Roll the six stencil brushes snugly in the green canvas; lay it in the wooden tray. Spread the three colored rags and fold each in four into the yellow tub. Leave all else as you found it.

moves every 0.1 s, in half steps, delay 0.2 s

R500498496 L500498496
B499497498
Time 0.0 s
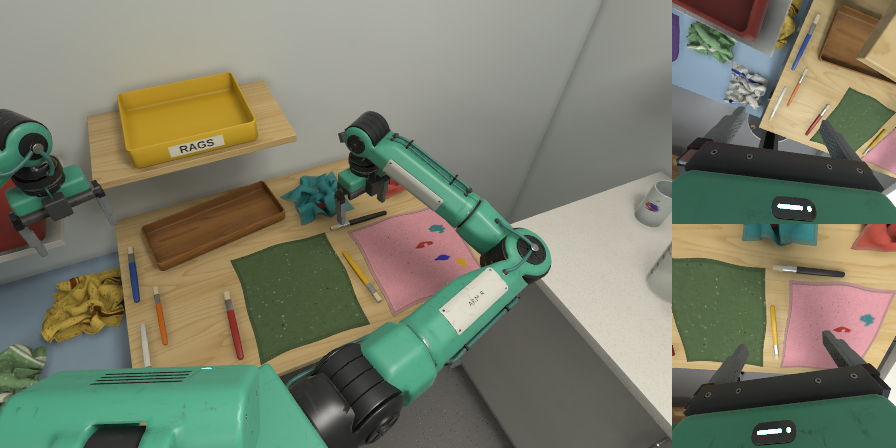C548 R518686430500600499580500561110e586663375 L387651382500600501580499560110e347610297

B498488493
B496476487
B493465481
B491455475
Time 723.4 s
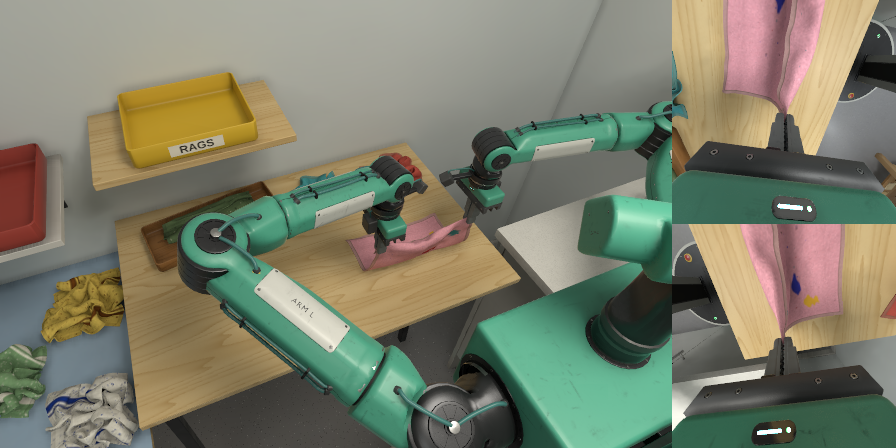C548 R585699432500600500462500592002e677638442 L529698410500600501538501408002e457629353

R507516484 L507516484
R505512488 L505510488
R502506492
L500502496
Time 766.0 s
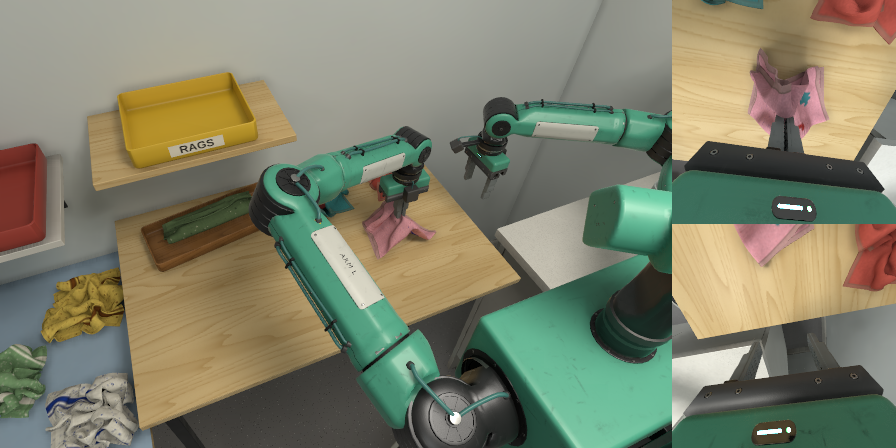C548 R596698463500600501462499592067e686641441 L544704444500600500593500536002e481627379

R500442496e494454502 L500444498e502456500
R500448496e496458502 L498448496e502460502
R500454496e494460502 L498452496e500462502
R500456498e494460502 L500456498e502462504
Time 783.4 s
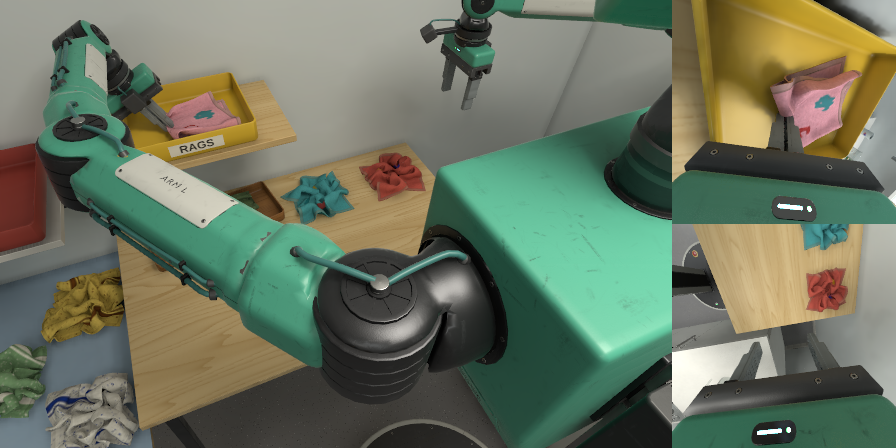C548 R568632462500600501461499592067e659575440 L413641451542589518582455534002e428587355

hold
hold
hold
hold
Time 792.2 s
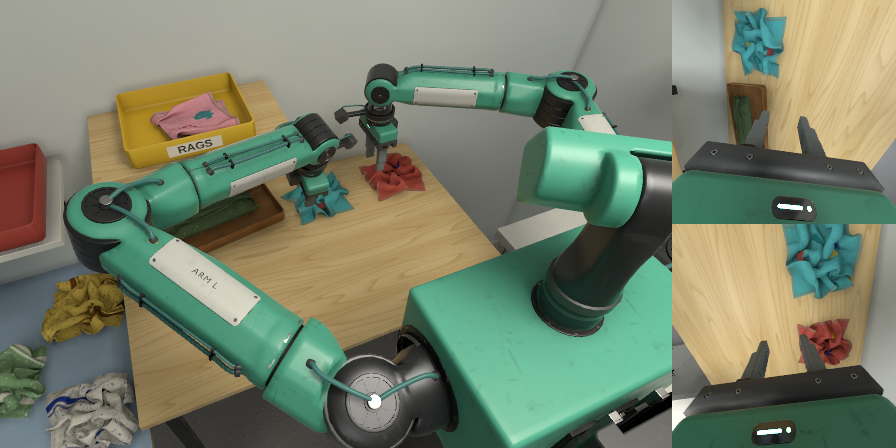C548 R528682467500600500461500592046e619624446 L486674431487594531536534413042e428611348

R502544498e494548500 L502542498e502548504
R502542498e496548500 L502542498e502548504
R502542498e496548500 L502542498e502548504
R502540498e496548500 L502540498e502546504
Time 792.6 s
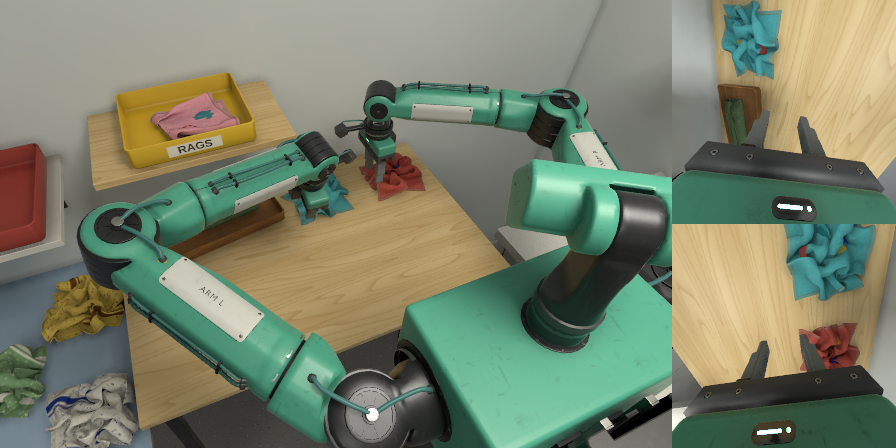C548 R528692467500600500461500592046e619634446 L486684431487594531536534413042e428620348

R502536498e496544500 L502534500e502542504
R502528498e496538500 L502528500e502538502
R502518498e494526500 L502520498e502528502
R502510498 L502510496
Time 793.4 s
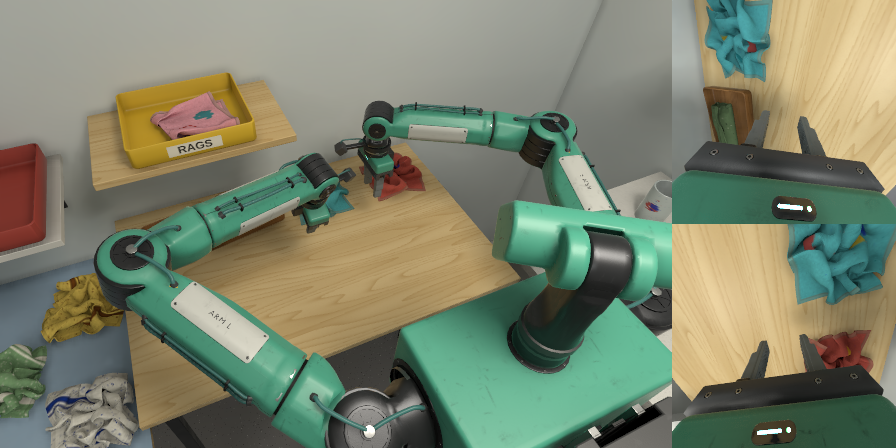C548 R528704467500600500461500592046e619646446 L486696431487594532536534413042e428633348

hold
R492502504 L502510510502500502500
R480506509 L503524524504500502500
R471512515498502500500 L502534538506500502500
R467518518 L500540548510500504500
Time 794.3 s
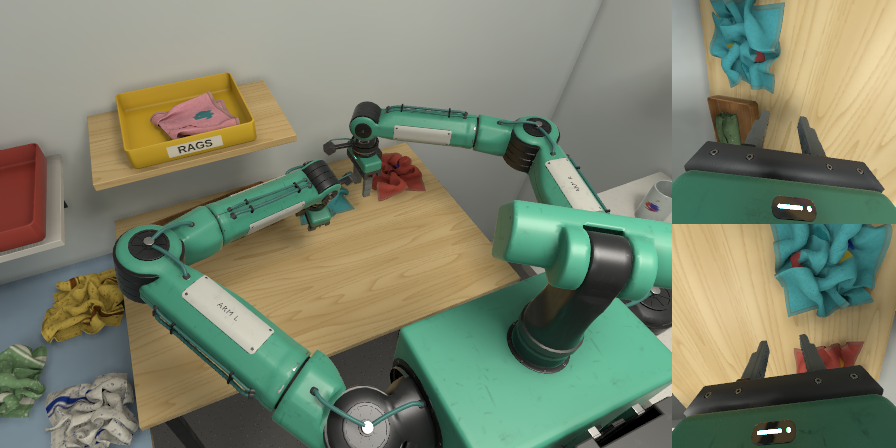C548 R520708471500600499462501592046e610649445 L486705442484592537535540415042e431638355

R479528513 L489524553e519516529
R483528511 L488518551504500502500e519520529
R488524509 L490512539e515514521
R492518504 L491508526
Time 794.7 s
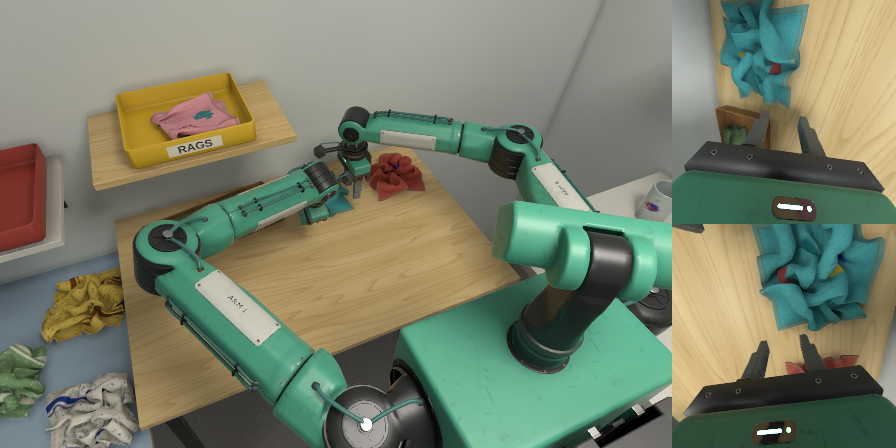C548 R514714475500600499462501592046e602653444 L483712454483589542534545418042e435642361

R496506500 L497502512
R500500498
hold
hold
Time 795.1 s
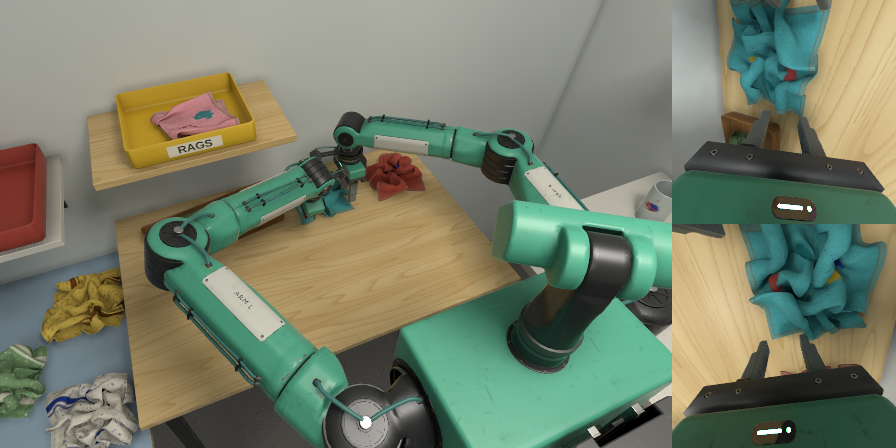C548 R512718476500600499462501592046e599656443 L481714461482589543534546418042e437644364

R502504498 L500502504
R500510496500498500500 L499506512498500500500
R500516496500496500500 L497512516496500498500
R500518498500496500500 L495516518494500496500
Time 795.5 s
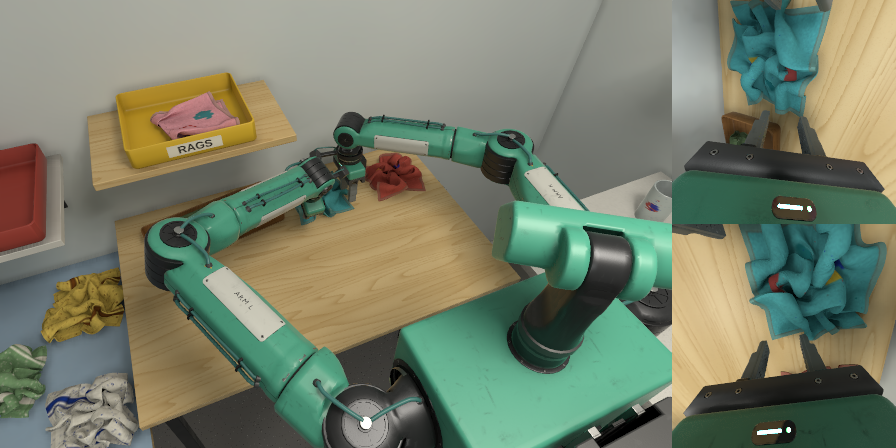C548 R512718476500600499462500592046e599656443 L481714461482589543534546418042e437645365

R498522498500496500500 L497520516494500496500
R498520498500496500500e490510498 L499522512494500498500
R500518498500496500500e490508496 L498522508494500498500
R500516500 L500520506496500498500
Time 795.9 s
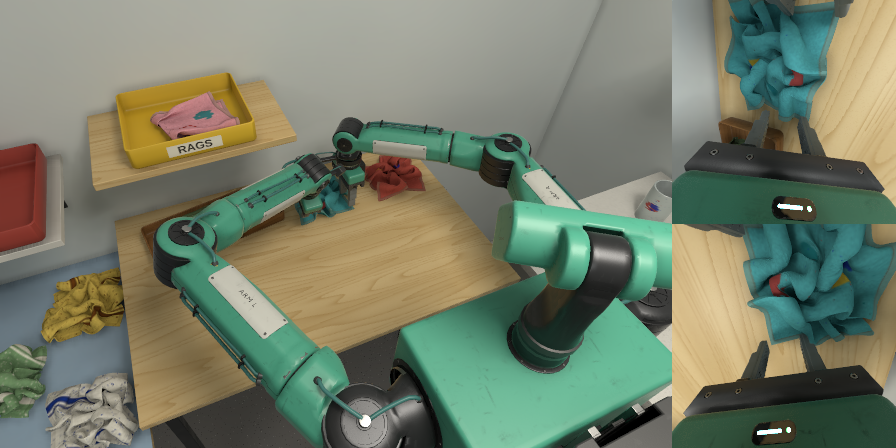C548 R511723476500600499459501591046e598659443 L480718465484591539535542416042e439647368

R500514500500498500500 L502518502
R500508502 L502512500498500500500
R502504500
L502500498
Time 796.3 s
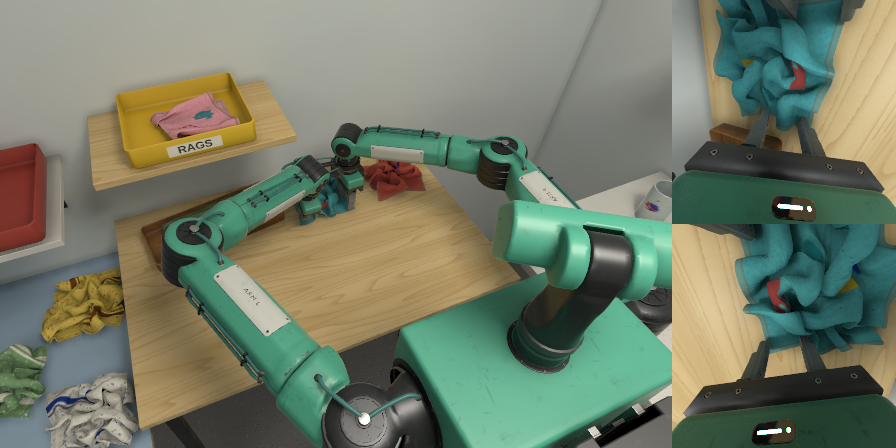C548 R511727476500600499457501590046e597660442 L480723467485592536535539415042e441650370

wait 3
R502500498
R502502498
hold
R502502498
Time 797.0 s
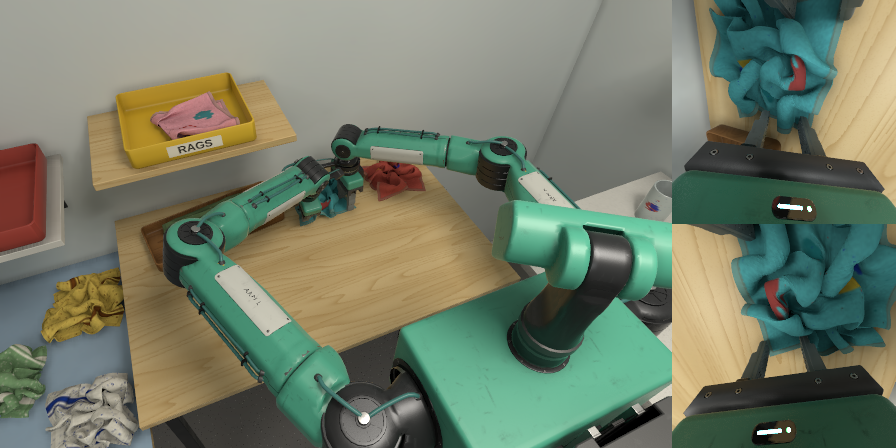C548 R511728477500600499457501590046e597661442 L480724467485592535535538415042e441651370

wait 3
R502504498500500500500
R502502498502500502500
R504502498504500502500
hold
R502502498
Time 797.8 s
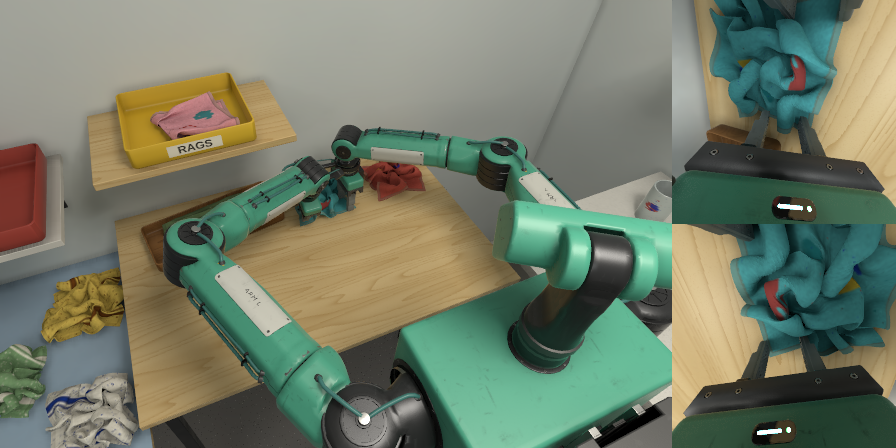C548 R511728477499600501457499590045e597661442 L480724467485592535535538415042e441651370

hold
hold
R502504498
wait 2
R502504498500500500497
hold
R502502498500498500497
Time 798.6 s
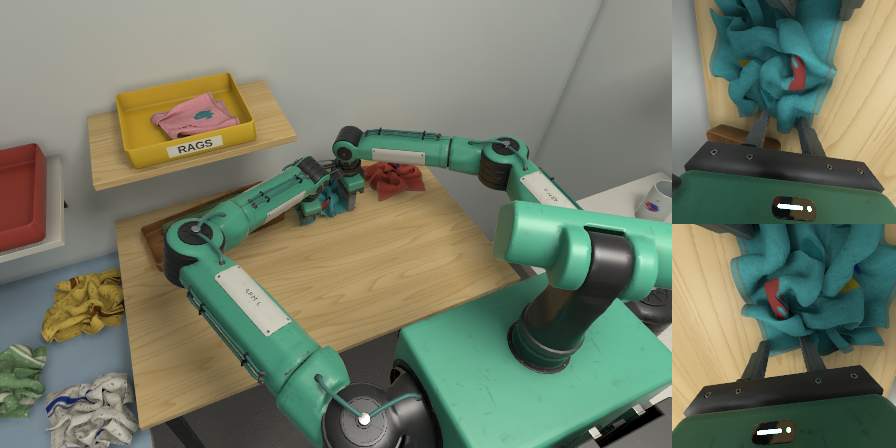C548 R511728477499600502457498590046e598661443 L480724467485592535535538415042e441651370

hold
R502504498500500498497
hold
R502502498500500500497
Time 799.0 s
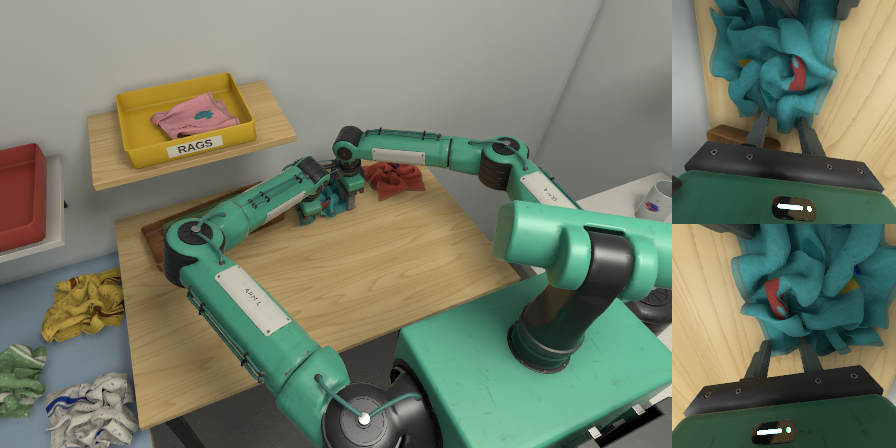C548 R511728477499600502457498590040e598661443 L480724467485592535535538415042e441651370

hold
R502504498498500500497
hold
R502504496500498500497
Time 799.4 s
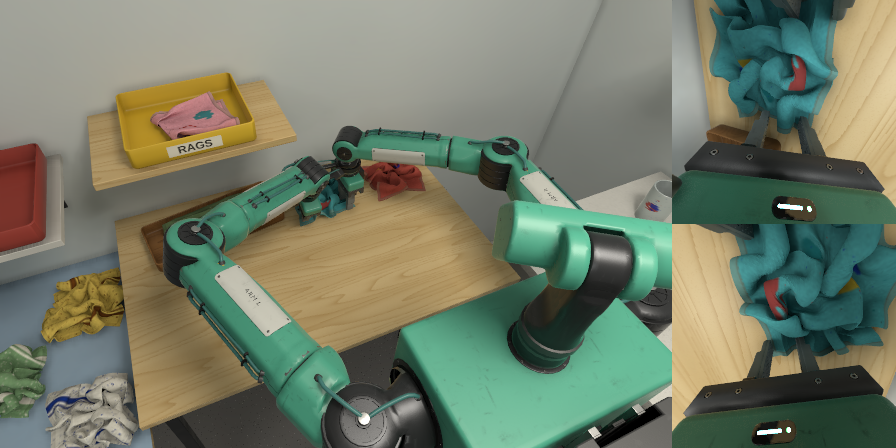C548 R511728477499600502457498590034e598661443 L480724467485592535535538415042e441651370

hold
R502502496500500498497
hold
R502504496498500500497
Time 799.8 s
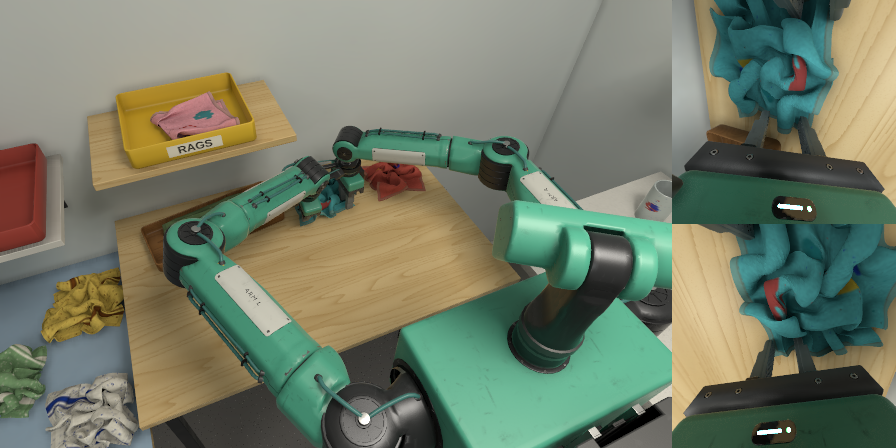C548 R511728477499600502456498590029e598661443 L480724467485592535535538415042e441651370

hold
R504502496500500500497
hold
R502504498498500498497
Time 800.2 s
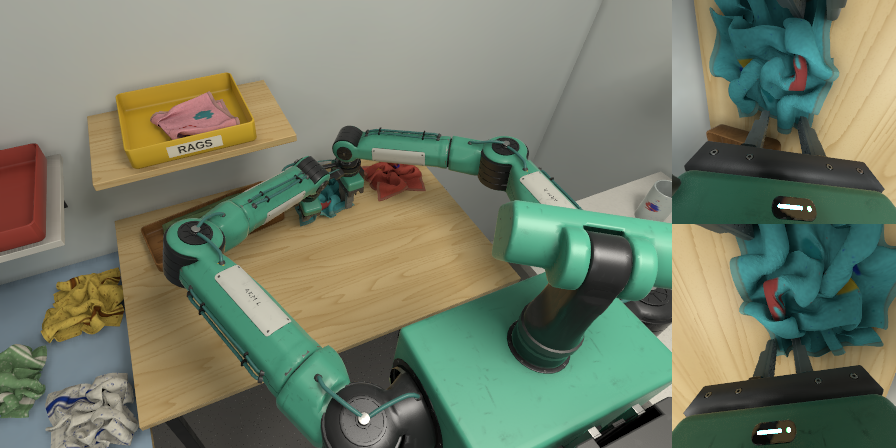C548 R511728477499600502457498590024e598661443 L480724467485592535535538415042e441651370

hold
R502502496500498500497
hold
R502504498500500500497
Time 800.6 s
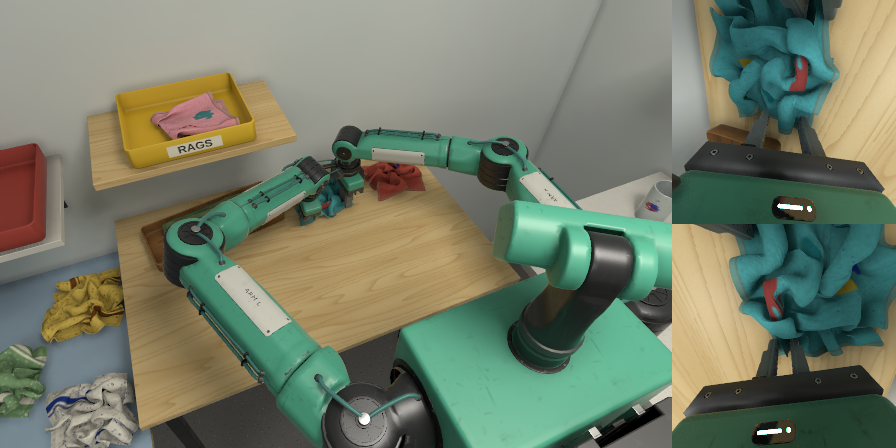C548 R511728477499600502457498590018e598661443 L480724467485592535535538415042e441651370

hold
R502502496498500498497
hold
R502504496500500500497
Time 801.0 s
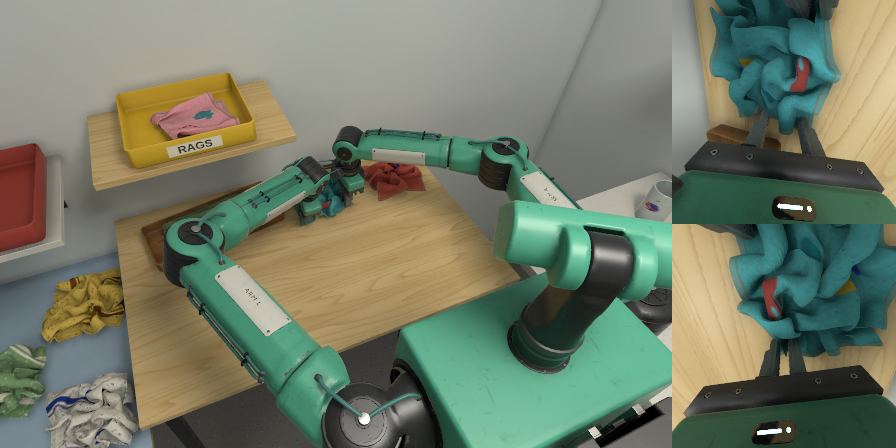C548 R511728477499600502457497590013e598661443 L480724467485592535535538415042e441651370

hold
R502504498498500500497
R502504498
hold
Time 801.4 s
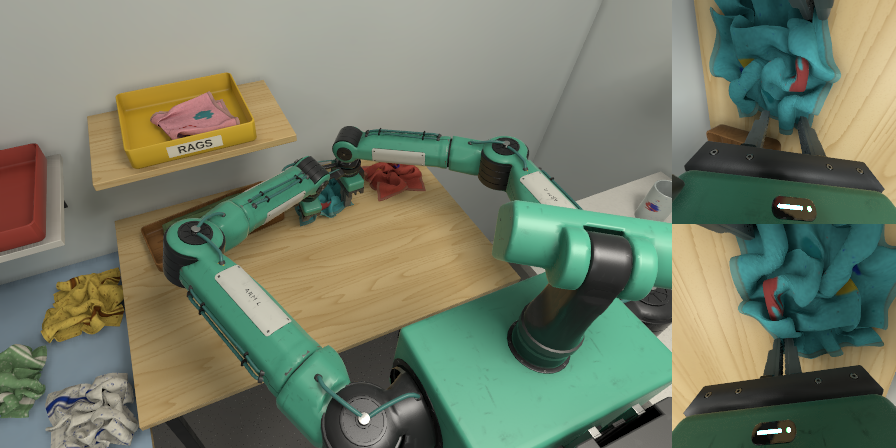C548 R511728477499600502457498590004e598661443 L480724467485592535535538415042e441651370

R502502498
hold
R502504498500500500507
hold
R502502498
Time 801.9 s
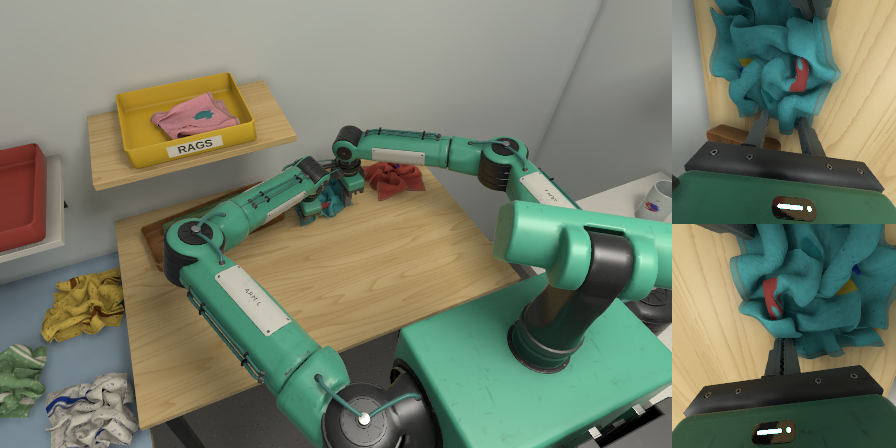C548 R511728477499600501457498590003e598661443 L480724467485592535535538415042e441651370

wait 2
L500500500500500500492
L500502502
L500502500
L502502498500500500492
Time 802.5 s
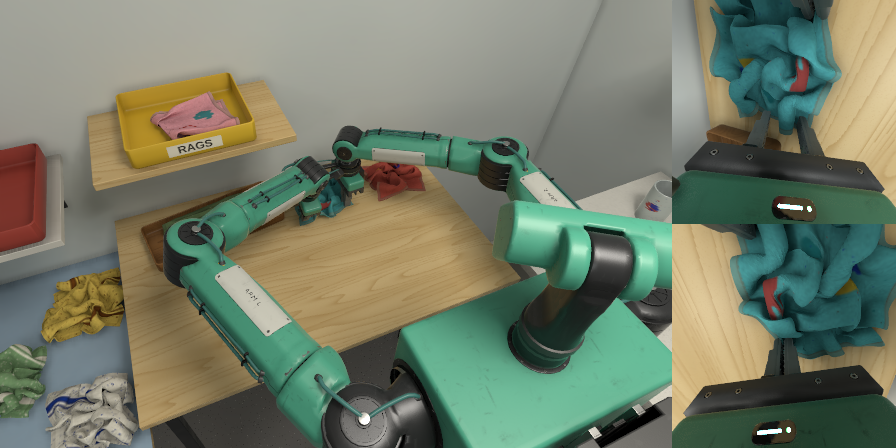C548 R511728477499600502457498590003e598661443 L480724467485592535535538415034e441651370

L502504498
L502504498500500500492
L502504498
L502504498500500500492
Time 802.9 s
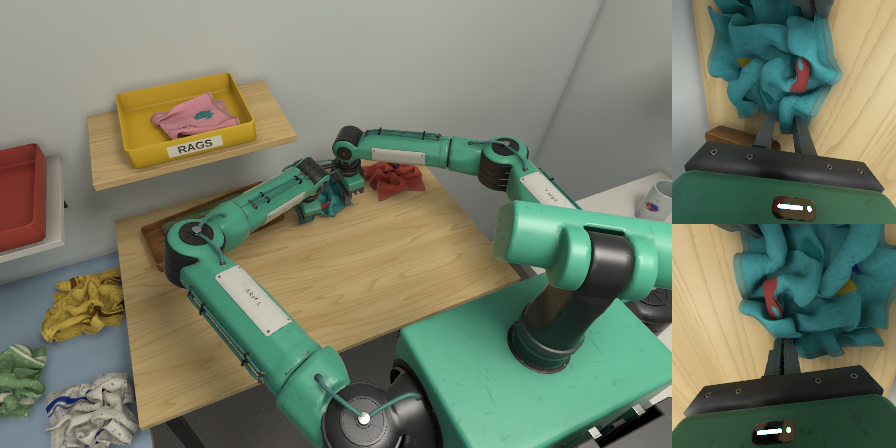C548 R511728477499600502457498590003e598661443 L480725467485592535535538415018e441651370

hold
L500500500500500500495
hold
L502498498500500500497
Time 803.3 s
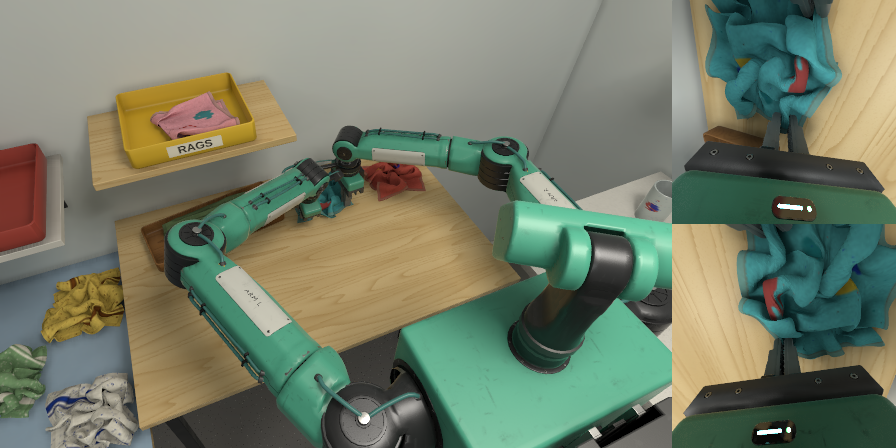C548 R511728477499600502457498590003e598661443 L480726467485592535535538415004e441652370

L502498498
hold
hold
hold
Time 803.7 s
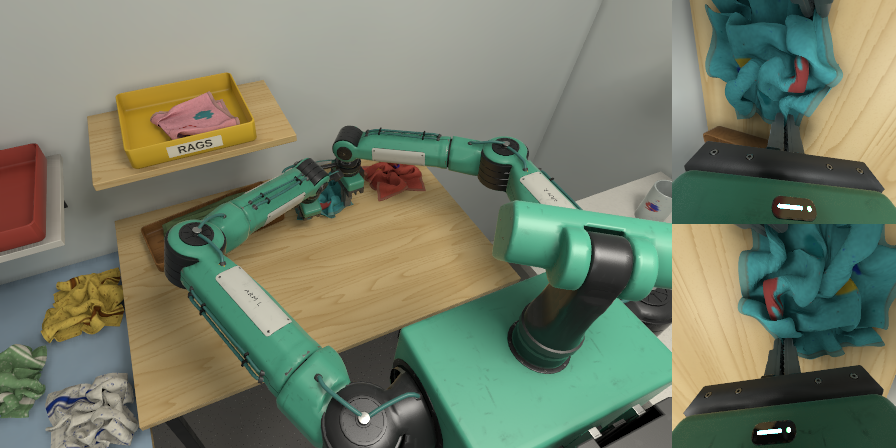C548 R511728477499600502457498590003e598661443 L480726467485592535535538415003e441652370

R509496490500500500490 L505496490
R517490481 L509492482
R523482475 L515486473
R529474471 L518482467e491486488
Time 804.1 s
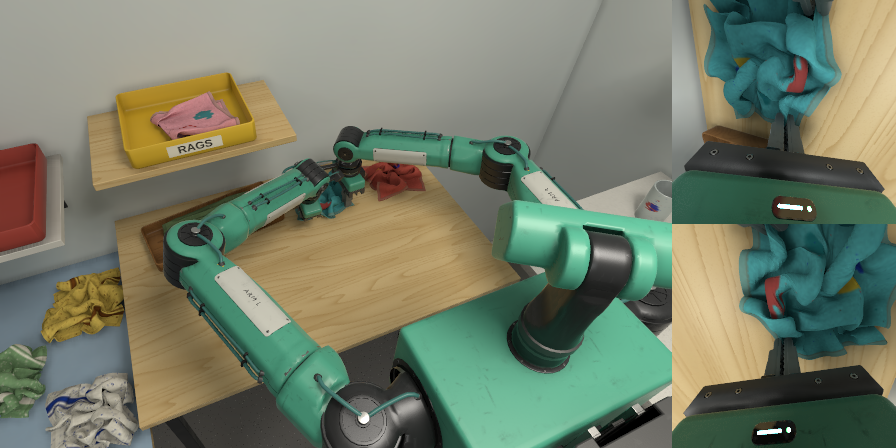C548 R512728476499600502457498590002e599661443 L480726466485592535536538415002e441652370

R532470466500502500500 L518478465e494482490
R532470468 L518478465498500498500
R533472470 L518480465
R533474470498502498500 L518480467498500498500
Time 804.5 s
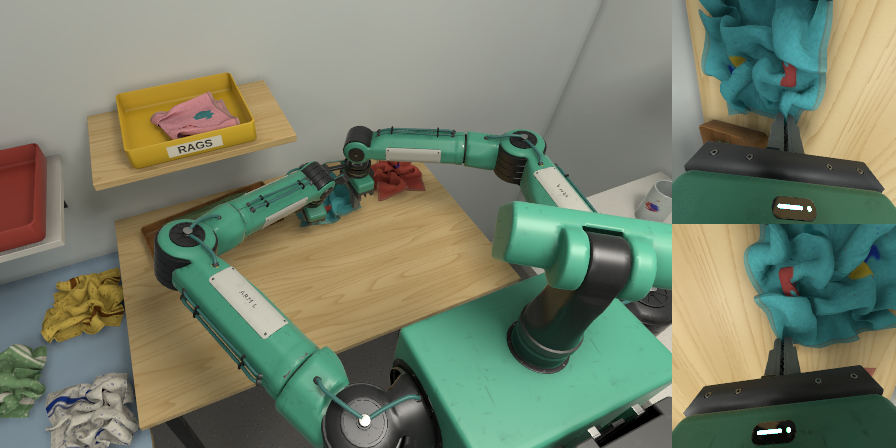C548 R518722470499600502458498591002e607658445 L484722459485593535535538415002e439649367

R535472470 L520480467496500498500
R537472470e536478502 L522478465494500498500
R538472468 L526478463494502498500
R538472468498502500500 L526476463494500498500
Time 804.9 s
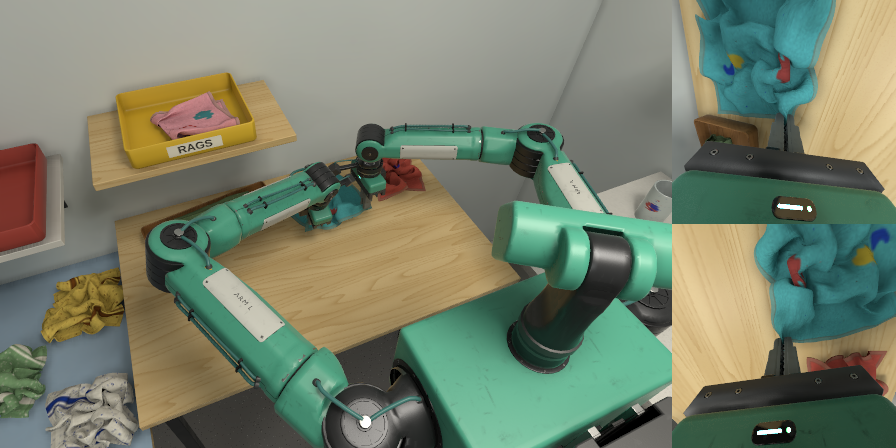C548 R525717463500600502458498591002e616654446 L488718452487594533536535414002e437646365

R540472468 L528478463492500496500
R539472470 L528478465492500496500e504484500
R539472472 L526478467494500498500
R539470474498502498500 L526474469494500498500
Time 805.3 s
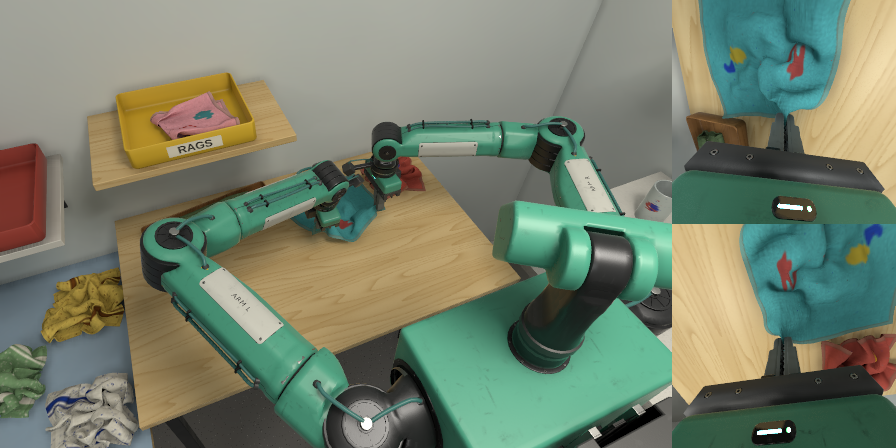C548 R533711457499600501459499591002e625650446 L493713444489595528536530412002e436643363

R537470478 L527476473492500496500
R535470484500502500500 L523474479494500496500
R532470490500502500500 L521474483494500496500
R530468495 L519472489494500498500
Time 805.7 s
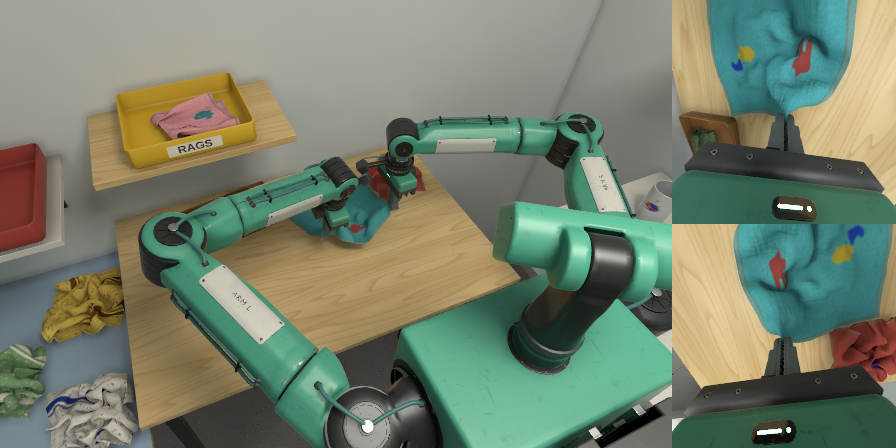C548 R541705452500600500460500592002e633647446 L499708438491597523537525410002e437640363

R526466501e520482495 L518472495492500498500
R524464507 L516472501492500496500
R524464509 L514470503494500496500
R524464507 L514468505494500496500
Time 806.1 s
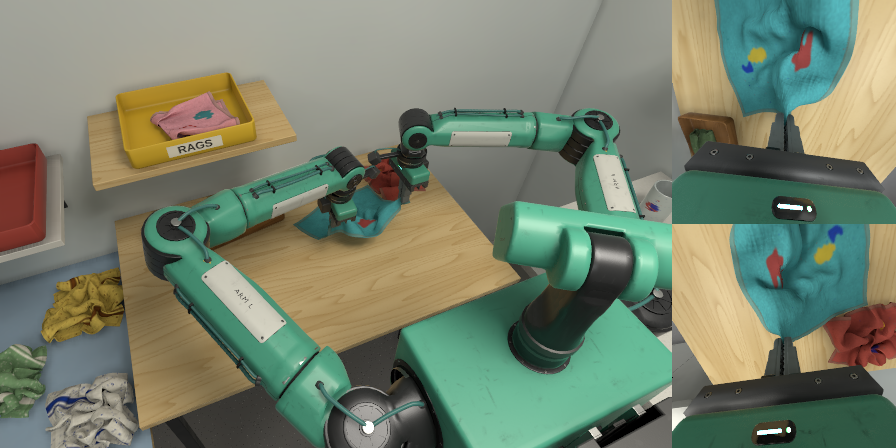C548 R547698452500600500461500592002e640644445 L503703437492598518537520409002e438637364

R522460509 L514466505494500498500
R522460509 L514466505494500498500e519484513
R523460511 L514464505494500498500
R523458511 L516464507494500496500
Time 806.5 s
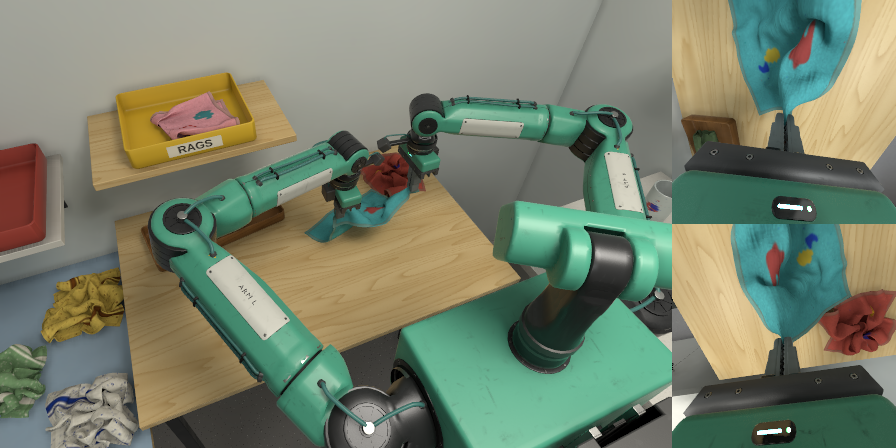C548 R552690454500600500461500592002e644641443 L506696438494599513537515408002e441635366

R521456513 L516462509494500496500
R521456513500502498500 L516462509494500498500
R521456515e508480494 L517462511494500498500
R521454517500500500500e508480494 L517460513494500496500
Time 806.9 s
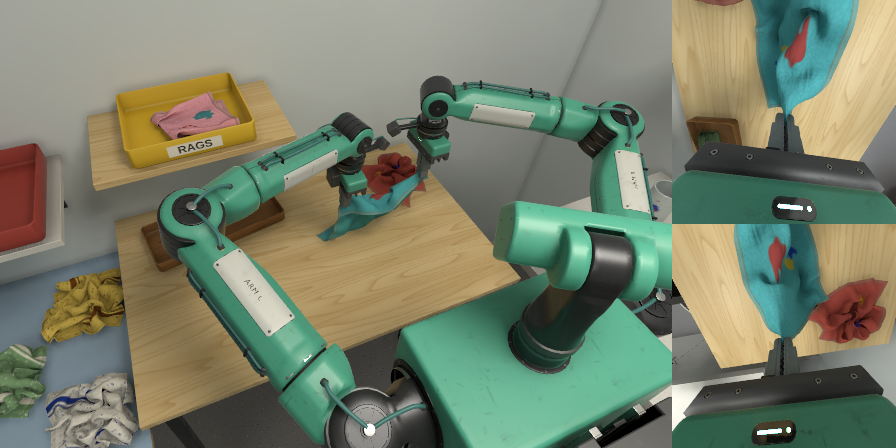C548 R557682457500600500461500592002e648638442 L509688441497600509538509408002e445631369

R519454521e506482494 L515458513494500496500
R517452521 L515458515494500498500
R515456521 L515460515496500498500
R515458521 L513462515496500498500
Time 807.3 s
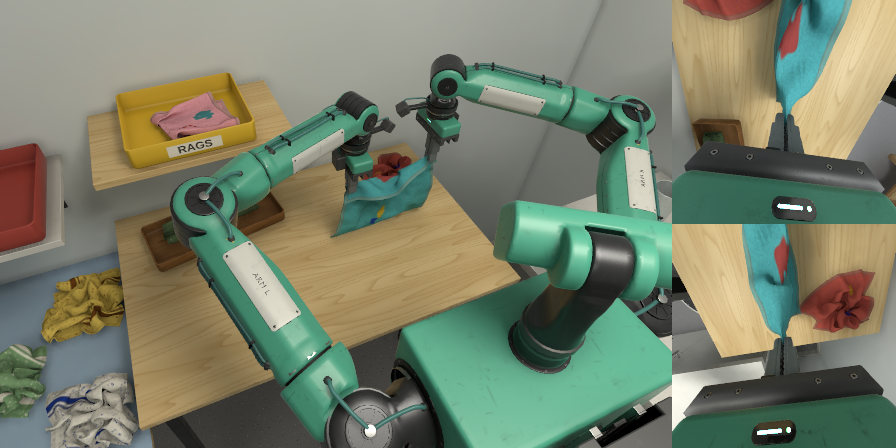C548 R561672462500600500461500592002e650634440 L513680444499600504538504407002e450629372

R511468517 L509472512496500498500
R507476512 L506480508e519492511
R502486504 L502488502e510494505
Le506498504
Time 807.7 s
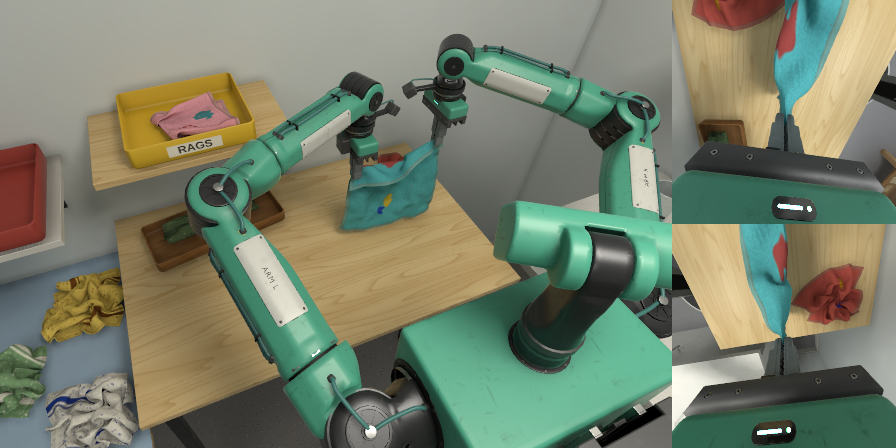C548 R564664467500600500461500592002e651631439 L515673447500600500538500407002e455626375

hold
hold
hold
hold
